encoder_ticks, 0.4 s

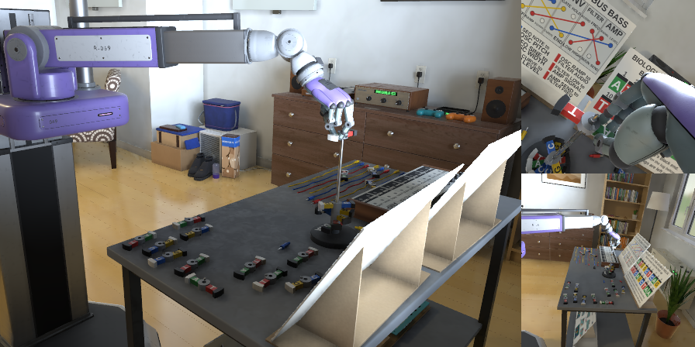R joints -28 93 180 -16 -56 35, 752 348 282, 4 11 -99, 100 -1 4, 9, tips 15 37 122, 23 63 122, 6 61 123, -8 29 64, -17 31 57. Torso joints 706. Base. Camera 1295 -597 525, -60 74 -31, 77 64 3
1729,3101,180,1871,1413,2446,9,15,37,122,23,63,122,6,61,123,-8,29,64,-17,31,57,706,0,0,2048

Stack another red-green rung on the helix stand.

1729,3020,181,1854,1493,2476,0,16,48,118,23,59,121,5,52,119,-8,28,64,-17,31,57,706,0,0,2048
